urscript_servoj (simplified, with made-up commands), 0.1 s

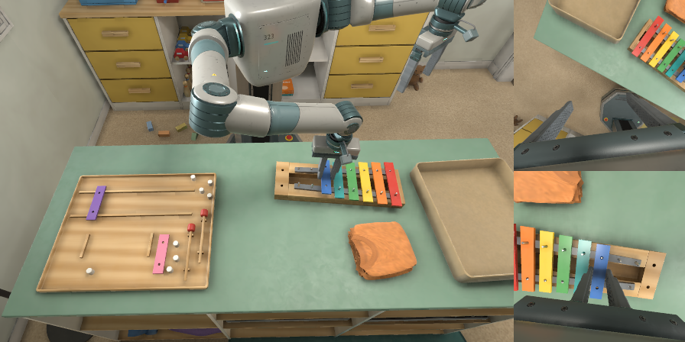R joints 105 20 -109 106 -80 73 112, 549 -36 849, 0 0 -100, -48 -88 0, 29. L joints 110 65 -81 127 -67 106 -100, 431 334 1026, 0 0 -100, 24 -97 0, 128. Torso joints 589. Base. Camera 960 -454 1658, -53 22 -82, 40 92 -1
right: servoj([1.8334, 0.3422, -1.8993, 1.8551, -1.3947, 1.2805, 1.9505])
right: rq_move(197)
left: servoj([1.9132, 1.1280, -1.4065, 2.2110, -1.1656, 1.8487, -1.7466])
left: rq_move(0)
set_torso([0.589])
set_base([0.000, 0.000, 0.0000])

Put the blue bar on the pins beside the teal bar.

right: servoj([1.8250, 0.3412, -1.9044, 1.8563, -1.4057, 1.2741, 1.9543])
right: rq_move(213)
set_base([0.000, 0.000, -0.0002])
